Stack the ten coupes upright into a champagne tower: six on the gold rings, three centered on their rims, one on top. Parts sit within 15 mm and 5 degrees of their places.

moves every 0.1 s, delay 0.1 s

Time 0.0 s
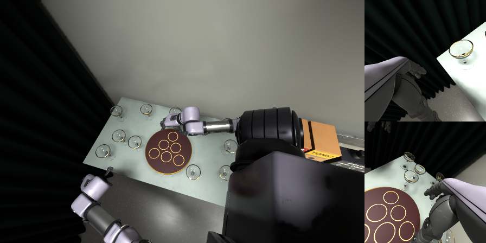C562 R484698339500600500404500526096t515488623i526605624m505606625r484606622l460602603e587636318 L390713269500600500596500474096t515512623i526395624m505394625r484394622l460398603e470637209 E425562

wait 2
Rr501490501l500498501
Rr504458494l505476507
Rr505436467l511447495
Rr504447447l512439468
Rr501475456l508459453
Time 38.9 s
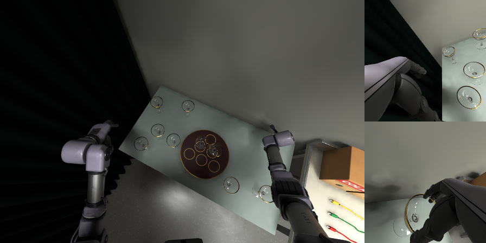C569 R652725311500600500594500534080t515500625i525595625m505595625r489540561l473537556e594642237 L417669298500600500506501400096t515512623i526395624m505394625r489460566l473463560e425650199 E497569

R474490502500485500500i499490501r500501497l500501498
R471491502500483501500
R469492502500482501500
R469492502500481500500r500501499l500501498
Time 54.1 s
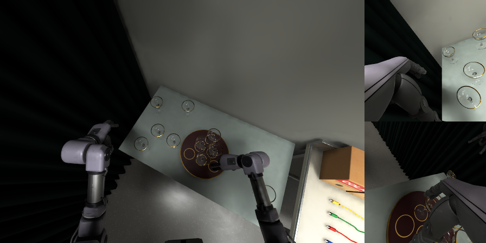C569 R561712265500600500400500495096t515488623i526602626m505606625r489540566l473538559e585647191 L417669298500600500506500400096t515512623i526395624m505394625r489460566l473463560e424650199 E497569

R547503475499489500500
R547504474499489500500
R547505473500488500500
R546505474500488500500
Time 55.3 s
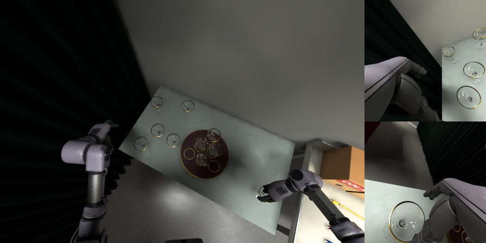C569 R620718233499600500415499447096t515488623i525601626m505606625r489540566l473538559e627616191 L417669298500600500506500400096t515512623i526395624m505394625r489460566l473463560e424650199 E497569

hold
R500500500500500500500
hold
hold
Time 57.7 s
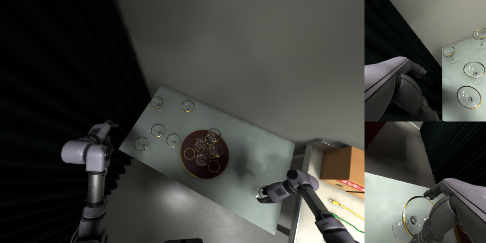C569 R622728231500600500417500445096t515488623i526601626m505606625r489540566l473538559e620625193 L417669298500600501506501400096t515512623i526395624m505394625r489460566l473463560e425650199 E497569

hold
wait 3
Rt500504501i500502499
Rt500509502i500498500m500496500
Rt500512502i500495500m500493500
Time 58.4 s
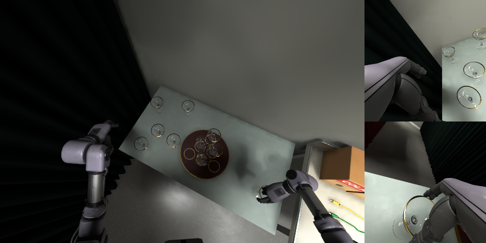C569 R622728231500600500417500445096t515490623i525601626m505606625r489540566l473538559e619626193 L417669298500600500506501400096t515512623i526395624m505394625r489460566l473463560e425650199 E497569

Rt500504501i499494499m500490500
Rt500500501i501506498m500489500
Rt500503500i501506498m500501500
Rt500511501i500503500m500501500r500500499l500500499
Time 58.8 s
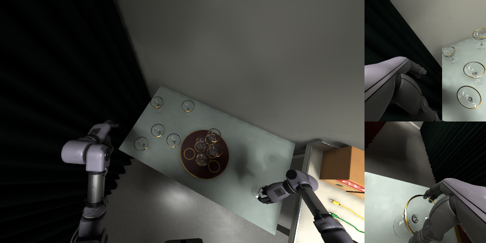C569 R622728231500600500417500445088t515494624i525599626m505595625r489540566l473538559e619626193 L417669298500600500506501400096t515512623i526395624m505394625r489460566l473463560e425650199 E497569

Rt501518502i500495502m500498501r500500497l500500497
Rt501519501i499491502m500492500
R500497500i499491502m500490500r500500497
R500493500r500500497l500500498
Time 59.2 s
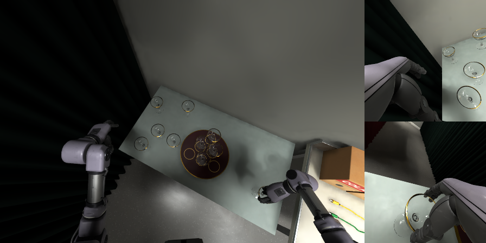C569 R622728231500600500417500445082t515502625i525600626m505598626r489540563l473538557e619626193 L417669298500600501506501400096t515512623i526395624m505394625r489460566l473463560e425650199 E497569

R495488504l500500498
R486486508500502500500r500500497l500500498
R474486514500503500500r500501497l500501498
R467488519500504500500
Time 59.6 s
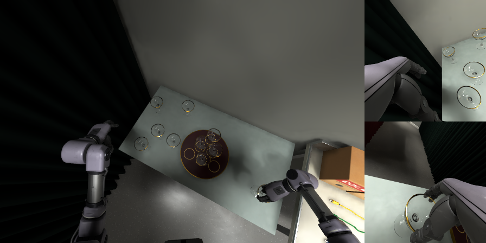C569 R617723234500600500416500446082t515502625i525600626m505597626r489540560l473538555e621623191 L417669298500600500506501400096t515512623i526395624m505394625r489460566l473463560e425650199 E497569

R460490524500505500500r500501498l500501498
R455491526500505500500
R454492526500505501500r500501498l500501498
R455493527500505501500
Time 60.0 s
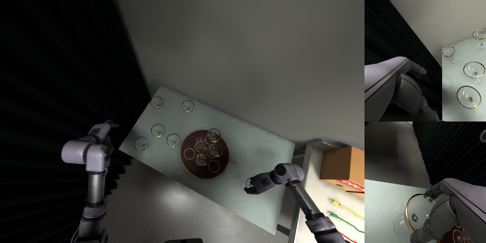C569 R599719244501600500412500452082t515502625i525600626m505597626r488541557l473539552e616628190 L417669298500600500506501400096t515512623i526395624m505394625r489460566l473463560e425650199 E497569

R454494527500505500500
R454495526500505500500
R454496527500505500500
R454496527500505500500
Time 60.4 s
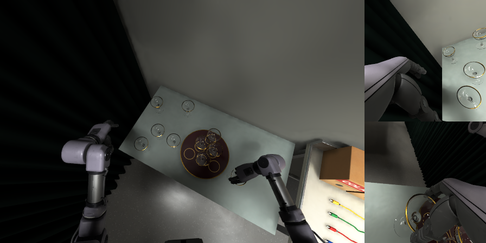C569 R577716257500600500408500460082t515502625i525599626m505597626r488542556l472540551e596643195 L417669298500600501506501400096t515512623i526395624m505394625r489460566l473463560e425650199 E497569

R455497526500505500500
R459498523500505500500
R468500519500504500500
R475501515501503501500
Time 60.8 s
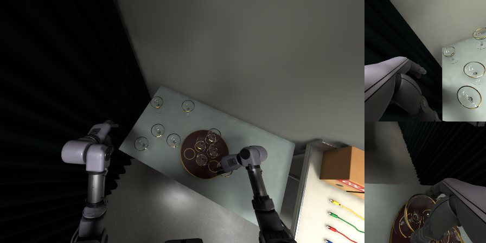C569 R560715266500600500406500466082t515502625i525599626m505597626r488542556l472540551e580650200 L417669298500600501506501400096t515512623i526395624m505394625r489460566l473463560e425650199 E497569

R486501508
R495501502
R500500500
R500499500500500500500
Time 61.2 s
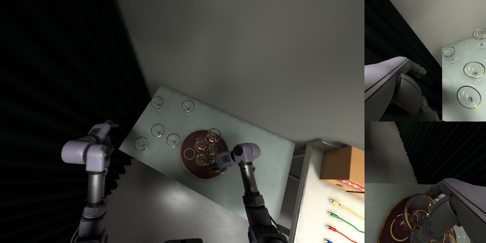C569 R555716269500600500405500468082t515502625i525599626m505597626r488542556l472540551e572652203 L417669298500600500506501400096t515512623i526395624m505394625r489460566l473463560e425650199 E497569

Rt500513500i500494501r500501500l500501499
R501507501t500511500i500495501m500493500
R502517501t500509501i500496501m500494500
R501519501t500508501i500497501
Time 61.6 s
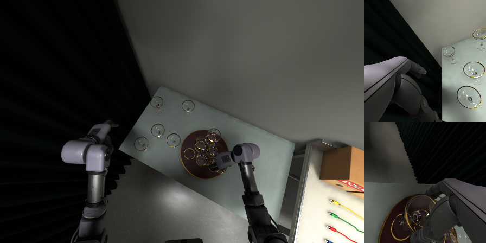C569 R555718270500600500405500468082t515501625i525599626m505597626r488543556l472540550e572652203 L417669298500600500506501400096t515512623i526395624m505394625r489460566l473463560e425650199 E497569

R501516500t500507501i500497501m500495500
R501512500i500497501
R500507500t500507501i500497501
R500503500m500496500
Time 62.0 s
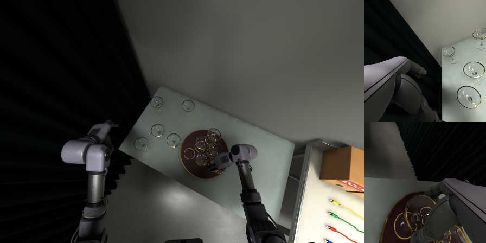C569 R555725270500600500405500468084t514501625i525600626m505597626r488543556l472540550e571653205 L417669298500600500506501400096t515512623i526395624m505394625r489460566l473463560e425650199 E497569

hold
Ri500497500m500497500
hold
R500502499t501507500i500498500
R500502499500501499500t501503500i500499500m500499500 L497503493500503500500
Rt500501500i500501500m500501500 L493507484500507500500
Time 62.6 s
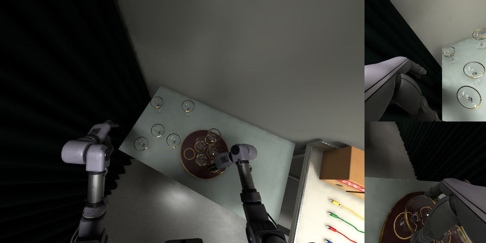C569 R555725270499600500405499468084t514499625i525600626m505596625r488543556l472540550e571653206 L417669298500600501506501400096t515512623i526395624m505394625r489460566l473463560e425650199 E497569

R500501499500501499500t500500501 L489515476500510500500
Rt500500501i500502500m500502500 L488524472500513500500
R500498499t500500501m500502500 L487530470500514500500
R500495500t500499500i500501500m500503500 L486533469500514499500
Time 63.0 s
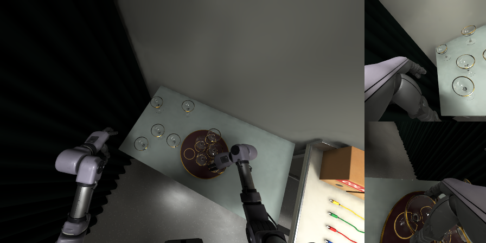C569 R555725270500600500405500469087t514497625i525601626m505598625r488543556l472540550e571653205 L414676289499600500491500400096t515512623i526395624m505394625r489460566l473463560e408642185 E497569

R500491500t500494499i500502500m500506500r500499502l500499501 L486535469500514499500
R500486500t501491498i500502499m500507500r500499505l500499504 L487535470500514500500
R502482502500504500500i500503499r500497507 L487536469500514500500
R503481505500508500500r500498507l500499504 L487536470500514500500
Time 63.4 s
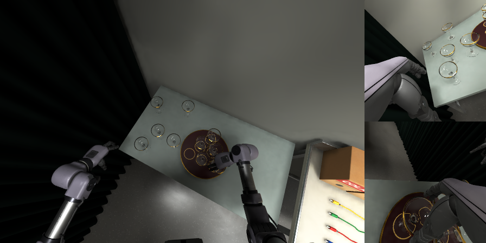C569 R555721270500600500405500469096t514492624i526602625m505604625r488542558l472540552e571652204 L408691275499600500470500405096t515512623i526395624m505394625r489460566l473463560e394627173 E497569

R505480509500512500500l500499504 L487536472500513500500
R507480512500515500500r500500503l500499504 L488534473500512499500
R508480512500517500500l500499504 L490531477500511500500
R507480513500517500500 L492526481500509500500
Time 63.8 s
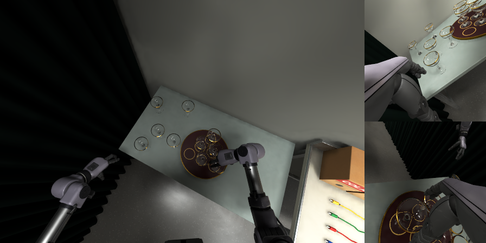C569 R558712273501600500401501486096t515488623i526605624m505606625r489540565l473538557e578651202 L402707263500600501452500412096t515512623i526395624m505394625r489460566l473463560e390622170 E497569

R508481514500518501500r500500501 L496517489500505500500
R508481513500518501500 L498507496500502500500
R508482512500518500500
R507483513500518500500
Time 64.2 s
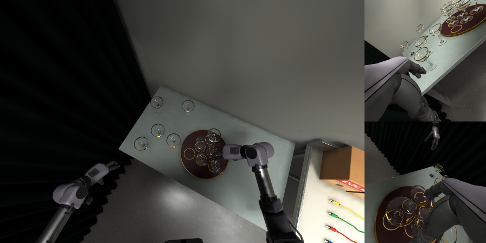C569 R561702280500600500401500517096t515488623i526605625m505606625r489540566l473538559e588647199 L400715257500600501444501417096t515512623i526395624m505394625r489460566l473463560e391622170 E497569

R507483513500518500500
R508482514501518500500
R507483513501518500500
R507484513500518500500
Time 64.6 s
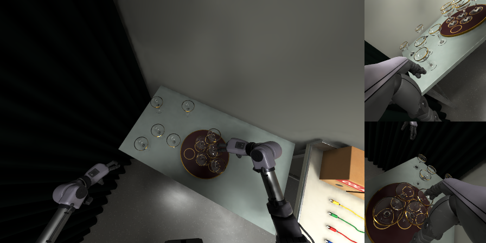C569 R565695286500600500410500544096t515488623i526605625m505606625r489540566l473538559e594645197 L400715257500600501444501417096t515512623i526395624m505394625r489460566l473463560e391622170 E497569

R507484513500518500500
R508484513500517500500
R508483513500518500500
R508483513500518500500
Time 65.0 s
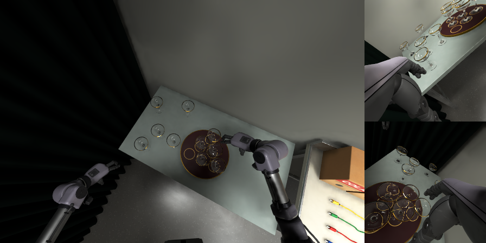C569 R568687292500600499425500566096t515488623i526605625m505606625r489540566l473538559e596644198 L400714257500600501444501417096t515512623i526395624m505394625r489460566l473463560e391622170 E497569

R507484513500518500500
R507485513501518499500
R507485513501518499500
R507485513500518500500
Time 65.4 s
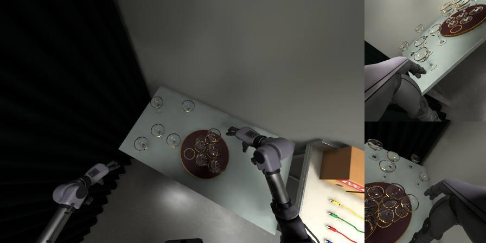C569 R571681297500600500444500583096t515488623i526605625m505606625r489540566l473538559e594645199 L400715257500600501444501417096t515512623i526395624m505394625r489460566l473463560e391622170 E497569

R508484514500518500500
R508485513500518500500
R507486513500517500500
R506487512500516499500
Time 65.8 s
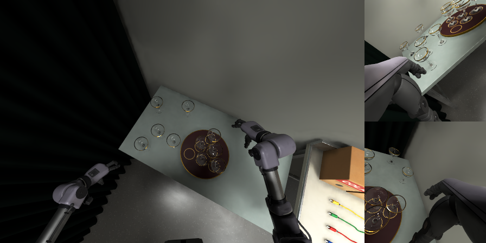C569 R574674303499600500469500595096t515488623i526605625m505606625r489540566l473538559e590647202 L400714257500600501444500417096t515512623i526395624m505394625r489460566l473463560e391622170 E497569

R506490511500515499500
R505493509500512500500
R504496505500508500500
hold
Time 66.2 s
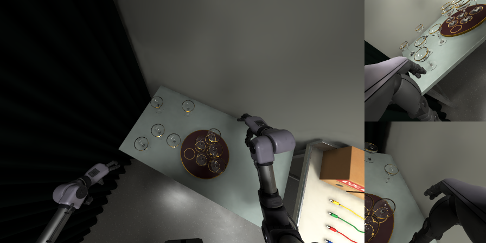C569 R577670308499600500491500600096t515488623i526605625m505606625r489540566l473538559e583650208 L400714257500600501444500417096t515512623i526395624m505394625r489460566l473463560e391622170 E497569

R500500500
hold
hold
B500501497
B499502490
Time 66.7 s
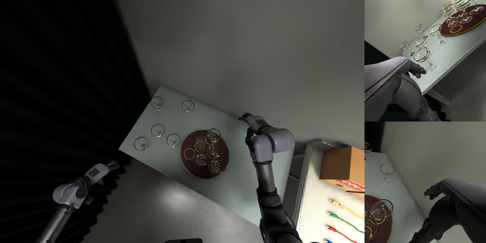C569 R577669308500600500494500600096t515488623i526605625m505606625r489540566l473538559e582650209 L400714257500600501444500417096t515512623i526395624m505394625r489460566l473463560e391622170 E497569

B498502482
B496503473
B495504464
B495506456
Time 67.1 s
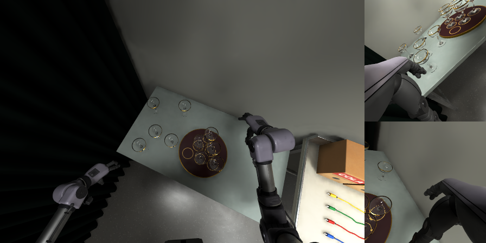C569 R581670305500600500497500600096t515488623i526605625m505606625r489540566l473538559e583652205 L402716259500600501442501419096t515512623i526395624m505394625r489460566l473463560e391624172 E497569

B494507449
B493507443
B492508437
B491509431
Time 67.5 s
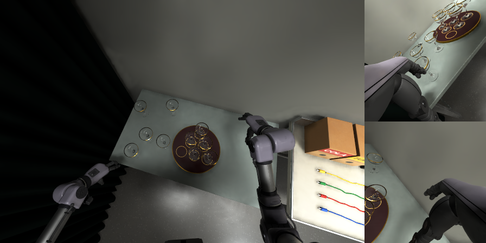C568 R579669305500600500496500600096t515488623i526605625m505606625r489540566l473538559e582650206 L400714259500600501442500418096t515512623i526395624m505394625r489460566l473463560e389622172 E497569

B491509427
B491509426
B491510423
B490511419
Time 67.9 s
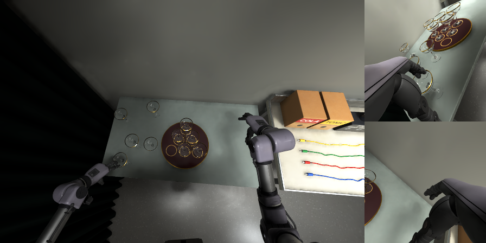C568 R579668304499600500497500600096t515488623i526605625m505606625r489540566l473538559e582649205 L401714259500600501442500419096t515512623i526395624m505394625r489460566l473463560e389622172 E497569

B490511419
B490510420
B491510421
B491510423
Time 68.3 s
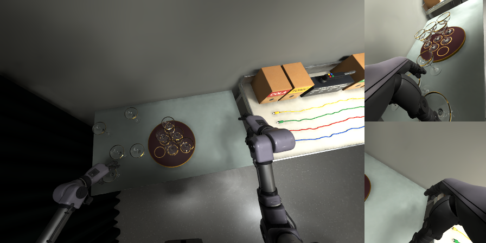C569 R577667299499600500501500600096t515488623i526605625m505606625r489540566l473538559e576648196 L397713260500600501439500421096t515512623i526395624m505394625r489460566l473463560e381621177 E497569

B491510425
B491509430
B492508434
B493507440
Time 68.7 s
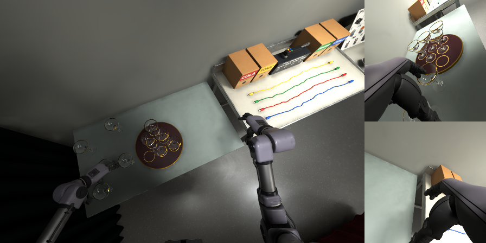C569 R578668303499600500498500600096t515488623i526605625m505606625r489540566l473538559e581649203 L399713259500600501441500419096t515512623i526395624m505394625r489460566l473463560e387621172 E497569

B493507447
B494506455
B495505462
B497503470
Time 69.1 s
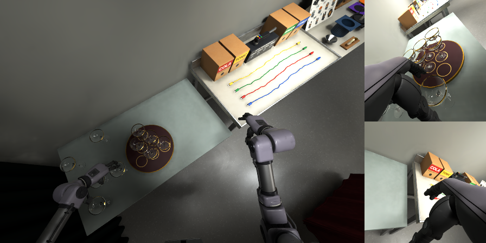C569 R580669304499600500497500600096t515488623i526605625m505606625r489540566l473538559e583650204 L401714258500600501442500419096t515512623i526395624m505394625r489460566l473463560e390622171 E497569

B498502478
B498502487
hold
hold
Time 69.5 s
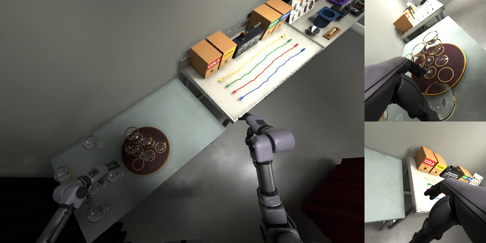C569 R575669304500600500495500600096t515488623i526605625m505606625r489540566l473538559e580650205 L397714255500600501444500417096t515512623i526395624m505394625r489460566l473463560e388622168 E497569

hold
hold
hold
Rt500502501i500499501m500498500 L499509499
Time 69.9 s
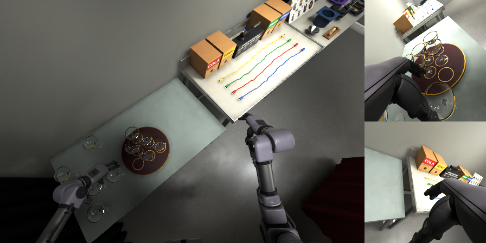C569 R575669305500600500495500600096t515488623i526605625m505606625r489540566l473538559e580650205 L397714255500600501444500417096t515512623i526395624m505394625r489460566l473463560e388622167 E497569

Rt500501500i500499500m500499500 L498519499
Rt500506502i500497501m500497501r500500499l500500499 L499522499
Rt500502501m500499500r500499500l500499500 L500522500
Ri500502500m500498500 L500520500
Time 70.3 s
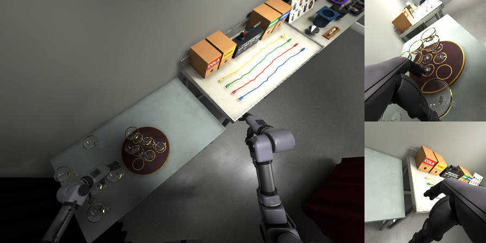C569 R579672302500600500496500600096t515490624i525601626m505605626r489540566l473538559e582653202 L400724254500600501443501418096t515512623i526395624m505394625r489460566l473463560e394631169 E497569

Ri500501499l500500501 L501517500
L500510500
Rr500501500
hold
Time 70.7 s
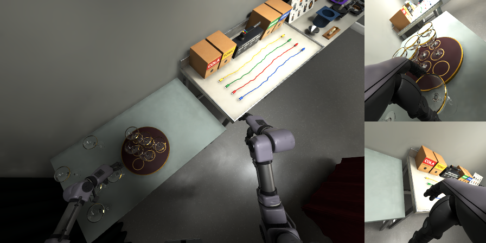C569 R575669305500600500495500600096t515492624i526602625m505603625r489539566l473537560e580650205 L397728254500600501444501417096t515512623i526395624m505394625r489460566l473463560e397632172 E497569

hold
Lt500498501i500501501m500502500
Lt500495501i500505501m500505500
Lt500492501i499508501m500508500
Lt500490501i499509500m500510500
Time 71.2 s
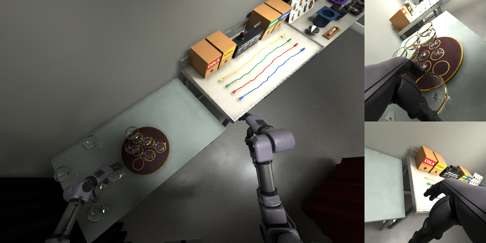C569 R579672302500600500496500600096t515492624i526602625m505603625r489540566l473538560e582653202 L400731254500600501443500418096t515509624i525400626m505397625r489460566l473463560e399636171 E497569

Lt500494500i500500499m500511500
Lt500496501i501495498m500500501
L500500500t500491502i500498500m500500501r500500497l500500498
Lt500484502i500503501m500504500l500500497
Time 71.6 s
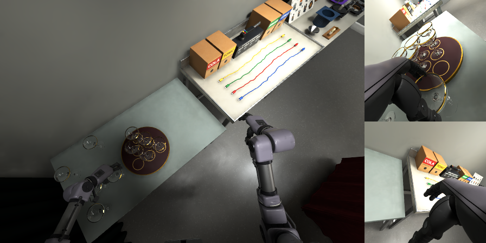C569 R579672302500600500496500600096t515492624i526602625m505603625r489540566l473538560e582653202 L400732254500600501443500418086t515503624i525400625m505404626r489460566l473463560e399636171 E497569

L500499500t500484502i500506502r500500497
L500496500t500485501i500507502m500509500r500500497l500500497
L500491500500501500500i500508502m500510500r500500497
L502487502500504500500t501487500l500500498
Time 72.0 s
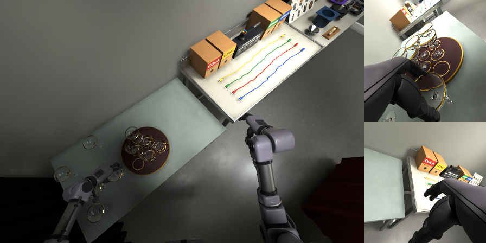C569 R579672302500600500496500600096t515492624i526602625m505603625r489540566l473538560e582653202 L400730254500600501443501418082t515498626i525400626m505403626r489460562l473463556e398635171 E497569

L506484503500507500500r500500497l500500498
L509484505500511500500t501486500l500499498
L511486507500515500500
L513487509500517500500r500499498l500499498
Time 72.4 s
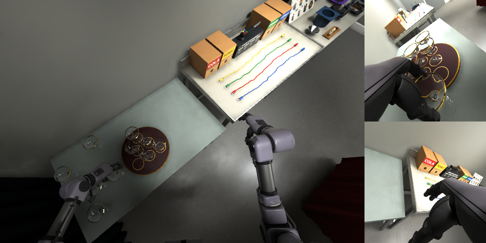C569 R579672302500600500496500600096t515492624i526602625m505603625r489540566l473538560e582653202 L403724255499600501432500427081t515499625i525401626m505404626r489460559l473462554e395632171 E497569

L515488509500517500500
L514489509500517499500
L514490508500518499500t502486501r500499499l500499499
L514491509500518500500
